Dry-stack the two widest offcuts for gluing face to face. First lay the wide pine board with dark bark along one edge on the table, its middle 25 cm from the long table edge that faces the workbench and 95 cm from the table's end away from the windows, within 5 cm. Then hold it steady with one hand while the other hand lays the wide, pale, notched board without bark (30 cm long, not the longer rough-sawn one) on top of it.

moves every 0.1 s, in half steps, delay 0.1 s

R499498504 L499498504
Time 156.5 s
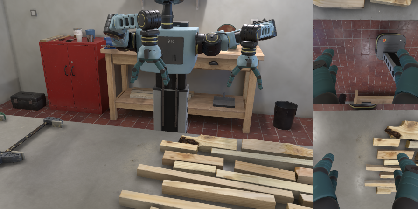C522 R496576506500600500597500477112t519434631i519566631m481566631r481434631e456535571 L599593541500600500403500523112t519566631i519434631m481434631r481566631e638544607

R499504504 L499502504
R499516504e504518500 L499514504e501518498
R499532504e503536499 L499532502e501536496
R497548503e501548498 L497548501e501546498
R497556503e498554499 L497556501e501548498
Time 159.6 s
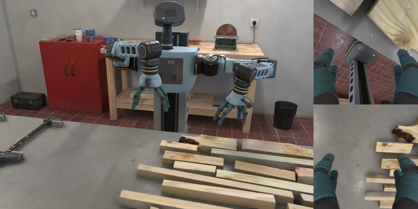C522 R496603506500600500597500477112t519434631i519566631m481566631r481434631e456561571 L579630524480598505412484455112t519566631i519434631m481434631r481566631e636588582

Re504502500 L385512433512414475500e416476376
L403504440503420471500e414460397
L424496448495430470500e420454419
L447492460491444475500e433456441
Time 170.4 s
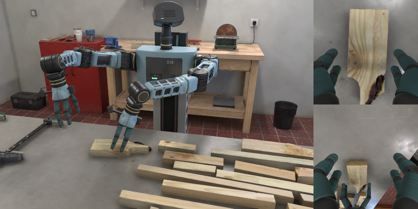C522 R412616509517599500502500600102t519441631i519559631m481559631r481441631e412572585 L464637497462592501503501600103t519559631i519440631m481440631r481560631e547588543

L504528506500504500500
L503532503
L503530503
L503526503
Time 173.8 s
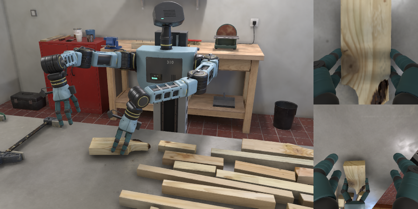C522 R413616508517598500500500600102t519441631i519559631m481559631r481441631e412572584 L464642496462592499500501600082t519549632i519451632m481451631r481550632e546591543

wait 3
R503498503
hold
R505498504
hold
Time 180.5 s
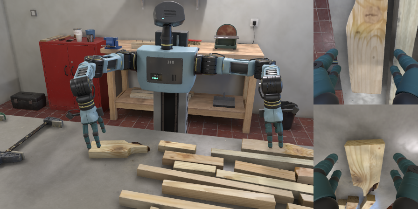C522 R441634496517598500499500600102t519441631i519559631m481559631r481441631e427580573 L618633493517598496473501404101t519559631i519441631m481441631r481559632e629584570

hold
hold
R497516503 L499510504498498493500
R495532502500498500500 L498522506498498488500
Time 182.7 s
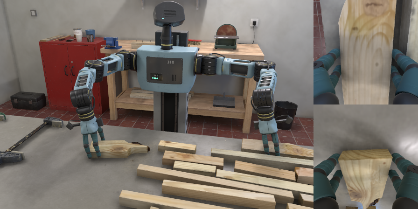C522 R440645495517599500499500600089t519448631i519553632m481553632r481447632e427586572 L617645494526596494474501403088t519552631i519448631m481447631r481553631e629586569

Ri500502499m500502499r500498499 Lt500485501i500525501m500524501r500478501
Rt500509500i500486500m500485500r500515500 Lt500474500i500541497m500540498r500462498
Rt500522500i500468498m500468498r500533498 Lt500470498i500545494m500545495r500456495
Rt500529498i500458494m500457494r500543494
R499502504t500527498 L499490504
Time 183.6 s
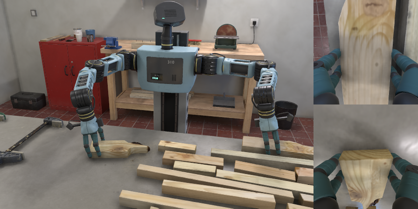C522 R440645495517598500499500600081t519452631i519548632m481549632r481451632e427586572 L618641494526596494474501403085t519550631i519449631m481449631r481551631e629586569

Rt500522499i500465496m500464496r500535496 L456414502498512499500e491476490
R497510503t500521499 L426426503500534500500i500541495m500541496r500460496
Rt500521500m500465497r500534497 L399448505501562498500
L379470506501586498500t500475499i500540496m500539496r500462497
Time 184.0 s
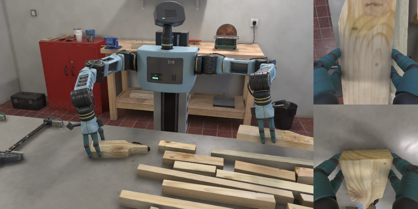C522 R440645496517598500499500600081t519451631i519548632m481549632r481451632e427586572 L610629494525596491464501407085t519550631i519449631m481449631r481551631e629583569

Rt500520500i500467497m500466497r500533497 L370486507501600498500i500539496
L366496507500604500500m500538496r500463497
Ri500466497 L365498509500604500500
L366500507500604500500e478490474
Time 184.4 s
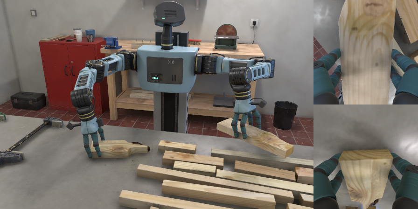C522 R440645496517598500499500600081t519451631i519549632m481549632r481451632e427586572 L589626495517596479420501440085t519550631i519449631m481449631r481551631e627582566

L366500507500606500500e473488470
L366500507499606502500e468490466
L366498507499606502500e463494462
L367498505499606502500e460492460
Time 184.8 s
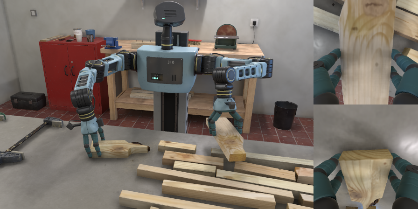C522 R440645496517598500499500600081t519451631i519548632m481549632r481451632e427586572 L567627495503596474400502497085t519550631i519449631m481449631r481551631e623580562

L365500505499606502500
L365500505499606502500
L365500505499604502500
L366500503497604501500
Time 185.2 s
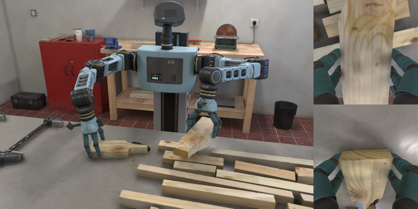C522 R440645496517598500499500600081t519451631i519548632m481549632r481451632e427586572 L545627496487597477417502555085t519550631i519449631m481449631r481551631e615579554

L366502503497604501500
L367506499499604504500
L369510495499602504500
L374516491499586504500
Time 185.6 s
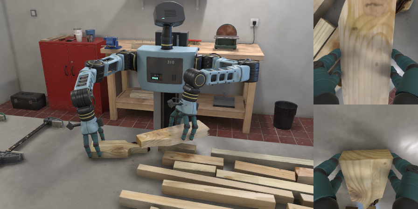C522 R440645496517598500499500600081t519451631i519548632m481549632r481451632e427586572 L523628497476597489462502593085t519550631i519449631m481449631r481551631e602580546

L384520489499562502500
L397522487499536502500
L415520488
L436516492
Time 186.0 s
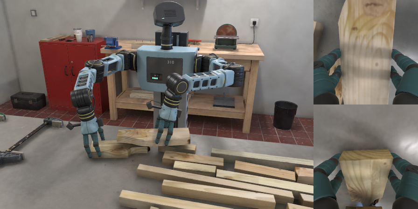C522 R440645496517598500499500600081t518451631i519549632m481549632r481451632e427586572 L504631495473596498497501600085t519550631i519449631m481449631r481551631e584582540

L464510494
L484504498
hold
hold
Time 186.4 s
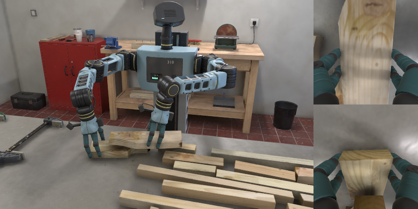C522 R440645496517598500499500600081t518451631i519549632m481549632r481451632e427586572 L498633494473596498498502600085t519550631i519449631m481449631r481551631e576583539

hold
hold
hold
L500500500
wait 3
L478502500
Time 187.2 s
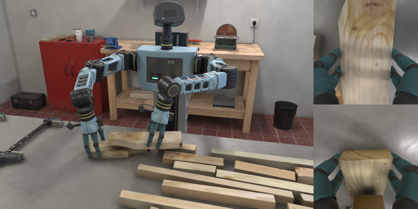C522 R440645496517598500499500600081t518451631i519549632m481549632r481451632e427586572 L498634494473596498497502600085t519550631i519449631m481449631r481551631e576584539

L457504500
L434506500
L423506500
L418506500
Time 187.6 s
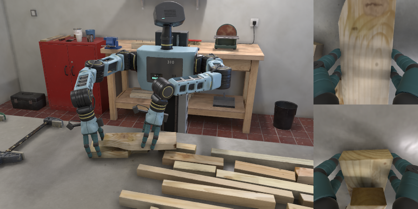C522 R440645496517598500499500600081t518451631i519549632m481549632r481451632e427586572 L491635493473596498498501600085t519550631i519449631m481449631r481551631e570584539

L422504501
L434504504
L448504505
L464504505
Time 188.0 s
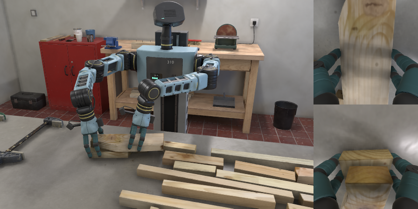C522 R440645496518598500499500600081t518451631i519549632m481549632r481451632e427586572 L479636494473596498498501600085t519550631i519449631m481449631r481551631e556585540

L476506506
L488506504
L494508504i500538496
hold
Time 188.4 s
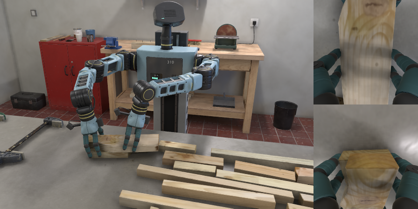C522 R440645496518598500499500600081t518451631i519548632m481549632r481451632e427586572 L475637494473596498498502600085t519550631i519449631m481449631r481551631e551586542

hold
L499498502
hold
L500498500
hold
L499498502
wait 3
Lt500477500i500536497m500536498r500465498
L500500500500500500500t500489501i500517501m500517501r500483501
Lt500501500i500499500m500499500r500501500
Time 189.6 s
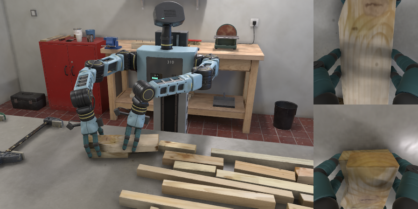C522 R440645496518598500499500600081t518451631i519548632m481549632r481451632e427586572 L475637494473596498497502600085t519550631i519449631m481449631r481551631e551586542

Lt500502500i500498500m500498500r500502500
L501500503t500504500i500496500m500496500r500504500
Lt500510500i500491500m500491500r500509500
hold
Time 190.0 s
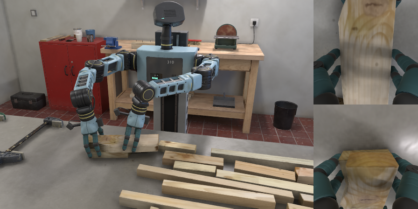C522 R440645496518598500499500600081t518451631i519548632m481549632r481451632e427586572 L475637494473596498497502600091t519553631i519446631m481446631r481553631e551586542

Lt500505500i500495500m500496500r500505500
Li500499500
L499486502t500499500i500501500
L500466500
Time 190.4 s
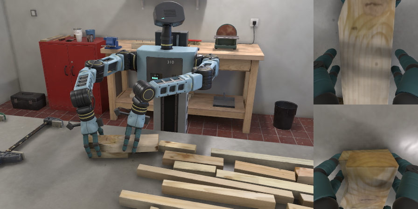C522 R440645496518598500499500600081t518451631i519548632m481549632r481451632e427586572 L475637494473596498497502600107t519562631i519438631m481439631r481561631e551586542

L507438503
L519416505
L544408513
L572412524
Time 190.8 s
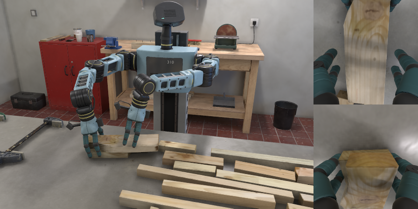C522 R440645496518598500499500600081t518451631i519548632m481549632r481451632e427586572 L476629495473596498497502600105t519561631i519440631m481439631r481561631e552582542

L593422530
L603430534
L597440532
L584450527
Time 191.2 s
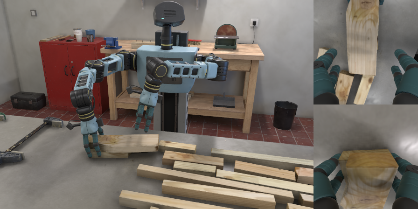C522 R440645496517598500499500600081t518451631i519548632m481549632r481451632e427586572 L489615499472596497497502600105t519561631i519440631m481439631r481561631e569576540

L559464519
L534480511
hold
L503498503
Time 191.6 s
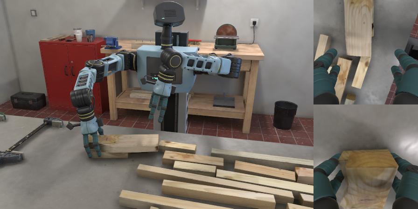C522 R440645496517598500499500600081t518451631i519548632m481549632r481451632e427586572 L501608502472596497497502600105t519561631i519440631m481439631r481561631e580574541

hold
L499500502500500500500
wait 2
R499504504t500515500i500476499m500476499r500523499
R499498504t500504501i500493501m500493501r500507501
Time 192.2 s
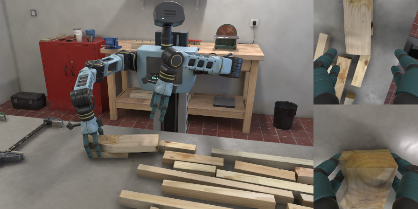C522 R440645496517598500499500600081t518451631i519548632m481549632r481451632e427586572 L502608502473596497497502600105t519561631i519440631m481439631r481561631e581573541

Rt500499500i500501500m500501500r500499500
R499494504t500497500i500503500m500503500r500497500 L499498502
R496478505t500494500i500505500m500505500r500495500
R493456506t500487500i500513500m500513500r500487500
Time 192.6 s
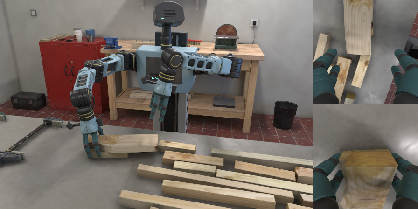C522 R440645496517598500499500600087t518448631i519551632m481552632r481449632e427586572 L501608502473596498497502600105t519561631i519440631m481439631r481561631e581573541

R491430507t500490499i500511499m500510499r500490499
R485412511t500495499i500507499
R467402524t500499500
R450398538
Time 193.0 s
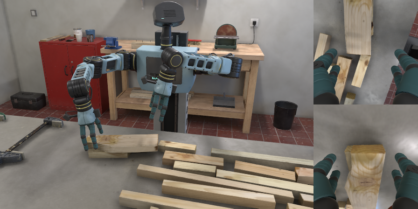C522 R438633496517598500499500600108t518438631i519562631m481562631r481438631e426581573 L501608502473596498497502600105t519561631i519440631m481439631r481561631e581573541

R434406551
R429416560
R434432558
R444444549
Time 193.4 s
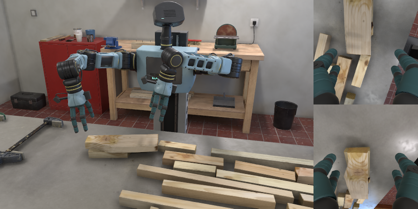C522 R427618504517598499499501600109t518438631i519562631m481562631r481438631e417574580 L501608502473596498497502600105t519561631i519440631m481439631r481561631e581573541

R463464533
hold
hold
hold
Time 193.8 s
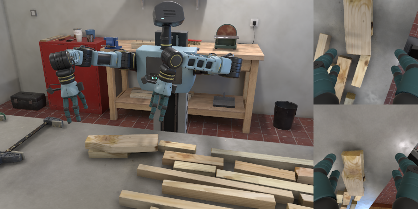C522 R421612509517598500499500600109t518438631i519562631m481562631r481438631e412571585 L501608502473596498497502600105t519561631i519440631m481439631r481561631e581573541

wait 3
R504500501
R506500502
hold
hold
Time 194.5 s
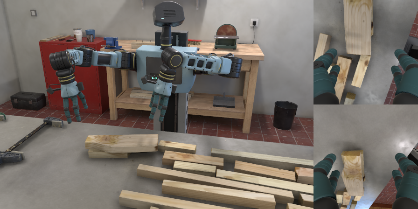C522 R421612509517598500499500600109t518438631i519562631m481562631r481438631e412571585 L501608502473596498497502600105t519561631i519440631m481439631r481561631e581573541

hold
hold
hold
hold
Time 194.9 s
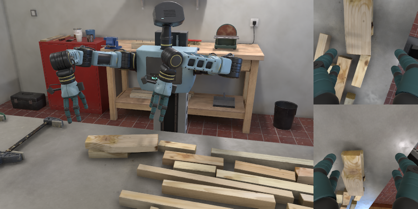C522 R422612509517598500499500600109t518438631i519562631m481562631r481438631e412571585 L501608502473596498497502600105t519561631i519440631m481439631r481561631e581573541

hold
hold
hold
hold
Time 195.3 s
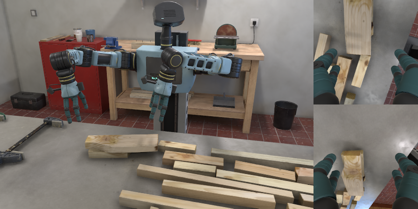C522 R422612509517598500499500600109t518438631i519562631m481562631r481438631e412571585 L501608502473596498497502600105t519561631i519440631m481439631r481561631e581573541

done
